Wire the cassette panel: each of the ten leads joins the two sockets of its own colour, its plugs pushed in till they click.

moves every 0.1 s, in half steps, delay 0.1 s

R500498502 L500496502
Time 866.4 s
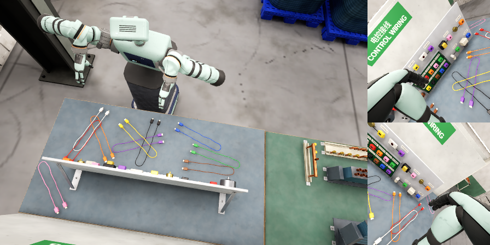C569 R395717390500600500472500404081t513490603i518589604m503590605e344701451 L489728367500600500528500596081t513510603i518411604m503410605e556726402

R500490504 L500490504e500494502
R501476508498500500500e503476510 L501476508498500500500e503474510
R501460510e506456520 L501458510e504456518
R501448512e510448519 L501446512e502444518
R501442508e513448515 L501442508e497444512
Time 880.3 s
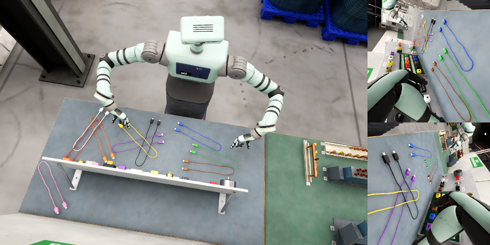C569 R432780346484587453595500468061t513489603i513589604m505537562e404760441 L604780319501587450600501502061t513511603i513411604m505463562e659760401

B511533507
B508525505
R494498504 B506517503
B503508502
hold
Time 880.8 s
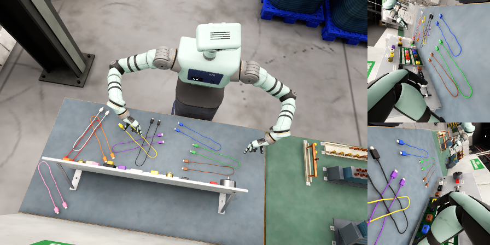C569 R445780339484587453595500469061t513489603i513589604m505537562e415760433 L618780314502587450600500504061t513511603i513411604m505463562e670760397

hold
hold
hold
hold
R516502495500506500500t500504501i500497501
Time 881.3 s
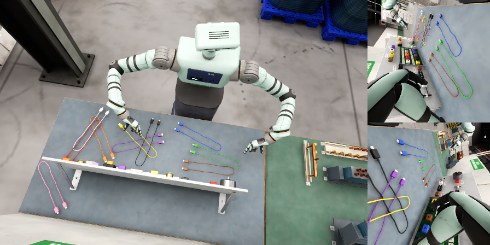C569 R444780339485587452595500469061t513489603i513589604m505537562e415760432 L617780315502587450600500504061t513511603i513411604m505463562e671760397

R531508489500514500500t500508501i500492501
R554518479500526500500t500511497i500489497
R580528469500538500500t500512491i500487490e520538450
R597534462500546500500t500512487i500489487e538560427
R607536457498550500500t500510489i500491490e558574409
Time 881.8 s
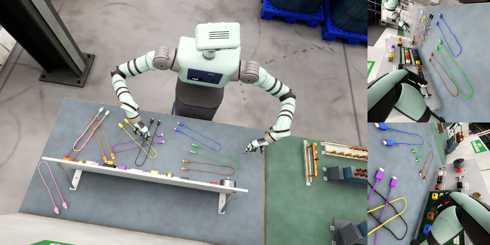C569 R458786333474587458585501448038t513504599i513573599m505537562e417765426 L617780315502587450600500504061t513511603i513411604m505463562e671760397

R611536456498552500500t500511493i500490495e584582399
R611534456498552500500t500503499i500498499e608582398
R611534454498552500500t501515496i502486495m500500498e628574405
R611536454498552500500t500503500i500497500m500500501
R611536454498552500500t501509497i502490497m500500499
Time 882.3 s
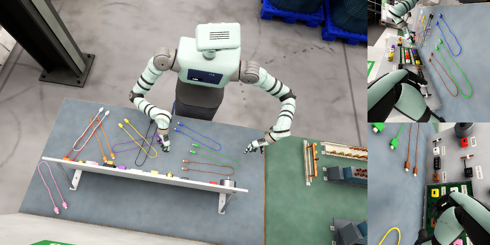C569 R488797321457587475550500413016t514519590i514559590m505537561e443786400 L617780314502587450600500504061t513511603i513411604m505463562e671760397

R609536457500550500500t500495501i499504502m500500501e647522437
R609538457500550500500t500497500e633494436
R603538457498550500500t500496501e629478441
R587536464498548500500e621474456
R568534474500542500500e599466463
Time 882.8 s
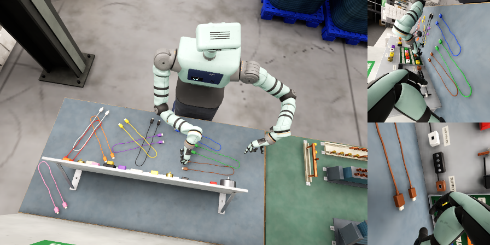C569 R517808309450587499503500400019t514517590i514561591m505537562e482789382 L618780314502587450600500504061t513511603i513411604m505463562e671760397

R543526484500530500500e562468473
R520518494500518500500e531478483
hold
R498500502
hold
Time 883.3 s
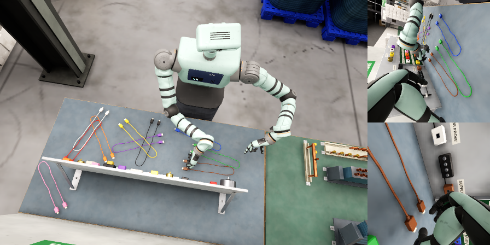C569 R525813306450586509483500401019t514517590i514561591m505537562e497783376 L617780314502587450600500504061t513511603i513411604m505463562e671760397

hold
hold
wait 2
R496498502
hold
hold
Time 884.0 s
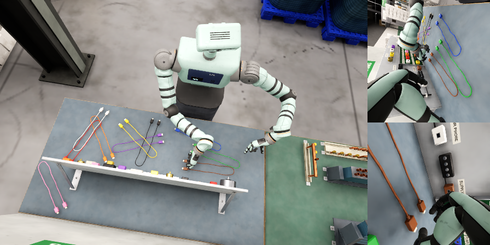C569 R525814306450586509483501401019t514517590i514561591m505537562e497783376 L617780314502587450600500504061t513511603i513411604m505463562e671760397

hold
R498506504498498500500t500501500i500499500
R497520506498494500500t500506499i501494498m500500499e482500498
R495532506500494498500t500502500i500498500m500500501e475496492
R496536504500494498500t500504499i500496499m500500499e481498494
R498528504t501510497i502491497m500500498
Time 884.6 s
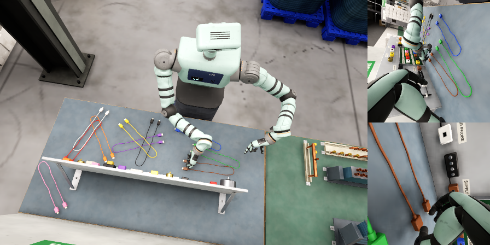C569 R525818306450586507486500401014t514520590i514558591m505537562e493783376 L617780315502587450600500504061t513511603i513411604m505463562e671760397

R498516502t500502501i500499501m500501500
R498506502t501505499i501494499m500500499
Rt501505498i501493498m500500497
Rt501504498i501494498m500500497
Rt501505498i501494498m500500497
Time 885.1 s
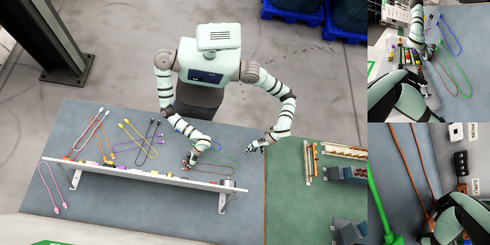C569 R524823307450586506488500401007t515526589i515553590m505537560e492784376 L617780315502587450600500504061t513511603i513411604m505463562e671760397

Rt501510496i502490496m500500497
Rt502515493i503486492
Rt502518491i503484490m500500497
Rt502519490i504483489
Rt502521489i504480488m500500498
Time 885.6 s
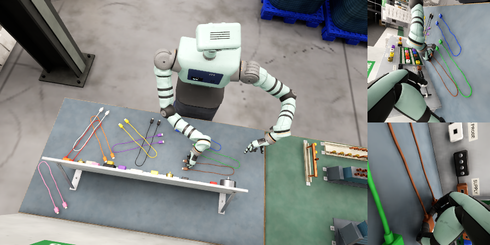C569 R525823307450587506488500401006t515526589i515552590m505537555e492784376 L617780315502587450600500504061t513511603i513411604m505463562e671760397

Rm500501498
hold
hold
R498492502 L484500501498500500500
R496482502 L466502501496500500500
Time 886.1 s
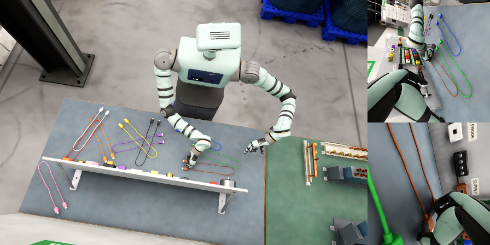C569 R525823307450587506488500401006t515526590i516552591m505538553e492784376 L617780315502587450600500504061t513511603i513411604m505463562e671760397

R494464503500494500500 L440506503492502499500
R490448503500486500500 L416510503488502499500
R484436503500474500500 L398514503484502499500e459552465
R476430502500464500500e439492489 L388516502484502501500e444564461
R468428501500456500500e423484489 L384516502484502501500e434564457
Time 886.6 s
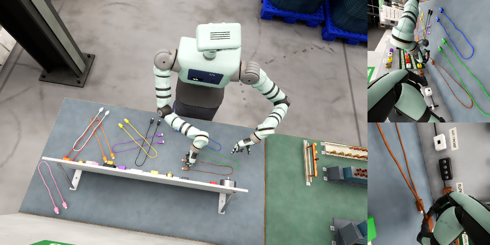C569 R522810306450587498503500400006t514526590i516552592m505538553e487784376 L596784314502581442600500503061t513511603i513411604m505463562e665768391

R462428501500450500500e413476489 L384516502484502499500e426562460
R454438502500446502500 L384518502482504500500e417562465
R444452501502446502500 L386518502482504502500e409562474
R434470500502446500500 L386518504484502501500e404556478
R424486498502446498500 L386518502484502499500e400548484
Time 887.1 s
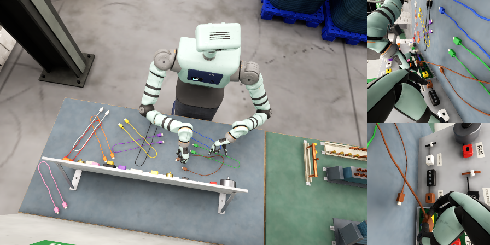C569 R510795305456586475550501413006t514526590i516552592m505538553e461778375 L564789313500571430600500501061t513511603i513411604m505463562e644785380

R418500499502446498500 L384518502484502499500
R420510499500446500500 L386520502484502501500
R423522497500446500500 L388520502482502502500
R425534496502446498500 L388520502482504502500
R429540496500448498500 L388520502484504499500
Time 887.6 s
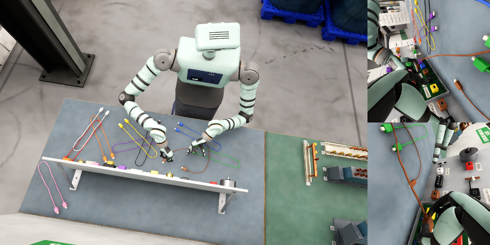C569 R489798304474587457587501450006t514526590i516552592m505538553e434766386 L532794312499559419600500499061t513511603i513411604m505463562e617795377

R433540492500452498500e477484518 L386522502484502499500e429486466
R446534484500462500500e496496500 L390522499484502501500e438476457
R462524475498470500500 L397522495484504501500e430480474
R477512470498482500500 L413522487484504501500
R489502471 L430522478484502501500
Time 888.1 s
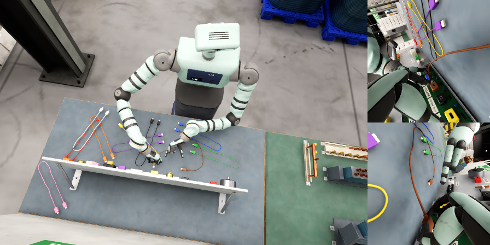C569 R474808297493587450599500485006t514526590i516552592m505538553e429762388 L499800309497544410600500496061t513511603i513411604m505463562e592792371

R498498478500498502500t503521487i504480485 L451522470486502501500
R501496484 L469520467488502501500
L484516473492502501500
L493510485494502501500
R502496502 L497504494
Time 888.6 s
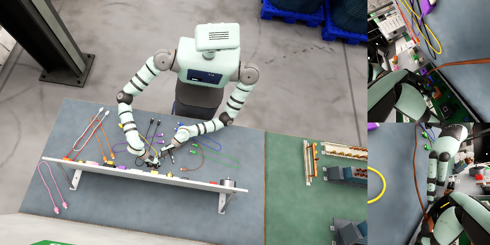C569 R474809293493587451599500486006t515526591i515552592m505538553e432762385 L490805302495535406600500495061t513511603i513411604m505463562e584789369

L502500498
hold
hold
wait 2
R504496502 L504498502
L506498499
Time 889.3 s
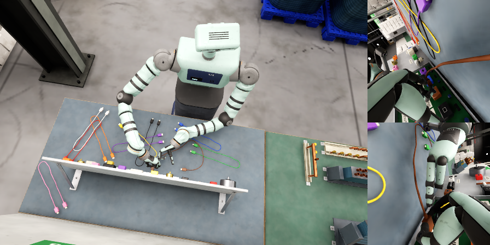C569 R474809293493587450599500486006t515526591i515552592m505538553e432762385 L490805302495534406600500495061t513511603i513411604m505463562e583789369

R504496502
L504496502
hold
hold
R500494496504500500500
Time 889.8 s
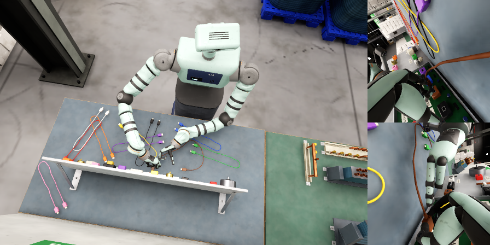C569 R474809293493587450599500486006t515526591i515552592m505538553e432762385 L491806301495534406600500495061t513511603i513411604m505463562e584789369

R499494490508500499500
R499494488508500499500
R499494488506500499500
R499494492
R501496494
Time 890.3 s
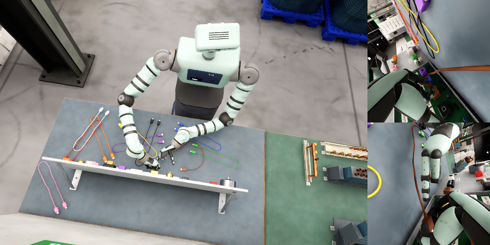C569 R473808291494589455599500486006t515526591i515552592m505538553e435761381 L491806301495534406600500495061t513511603i513411604m505463562e584789369

R501496494
R501496494
R502496496
hold
R500496498
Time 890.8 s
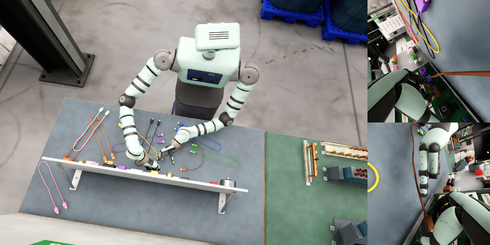C569 R473808289494589456599500487006t516526591i515552591m505538553e436761379 L491805302495534406600500495061t513511603i513411604m505463562e584789369

hold
L500498498
L497500490
L492502481
L490504475e482476477
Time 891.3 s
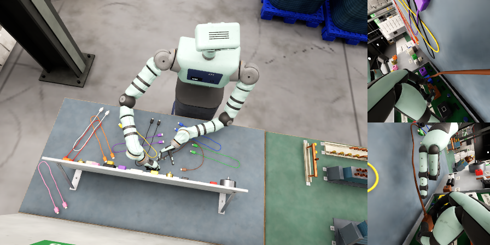C569 R473808289494589456599501487006t516526591i515552591m505538553e436761379 L490806300495534406600500495061t513511603i513411604m505463562e583788368

L488504475e483472471
R500498500498498502500 L492504481e486476477
R500498500494496504500 L495500484e489480483
R500498498 L497498488e491482487
R500496498498500502500 L499498490e493486489
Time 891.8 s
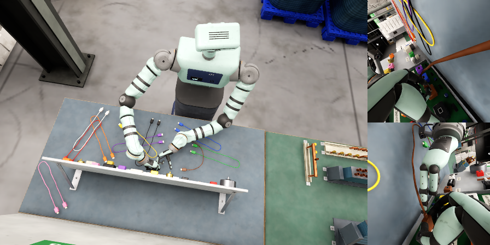C569 R473808289493588454599502488006t516526591i515552591m505538553e436761380 L487807294495534406600500495060t513511603i513412604m505463562e579782363

R500496496 L501498488i499498499
L503498486
R500496496 L505496486
L505496484
R502498496 L504498480i499500500
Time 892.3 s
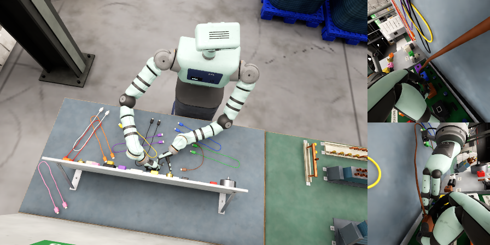C569 R473808288492588453599503489006t515526591i515552591m505538553e437761379 L487807292494534406600500493061t513511603i513410603m505463562e579780361

R502498496 L504498480
Li498503501
L503496488i497505501
Li497505502
Li497506502
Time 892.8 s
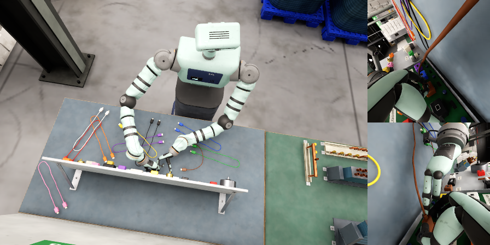C569 R473809288492588453599503488006t515526591i515552592m505538553e437761378 L487808291492534406600500492063t513511603i514407602m505463562e579779359

Rt501517491i503484490 L505496492i497507502
Rt500506497i501494497 L509494507i496508502
Rt500499500i500501500 L512490527i496508502
R502496502t500498500 L518484547i498506501
Rt500497500i500502500 L529478558i501499500
